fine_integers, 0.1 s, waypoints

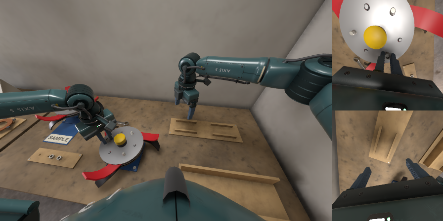R 511 -51 166, 0 1 -100, -87 -49 0, 98. L 359 260 123, 0 0 -100, -77 63 0, 16. Base. Camera 112 5 528, 73 4 -69, 6 -100 0
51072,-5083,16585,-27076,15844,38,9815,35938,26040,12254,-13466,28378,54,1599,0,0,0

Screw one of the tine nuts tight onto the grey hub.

51134,-5148,16647,-27076,15843,38,9815,35938,26040,11854,-13466,28375,45,916,39,3,8
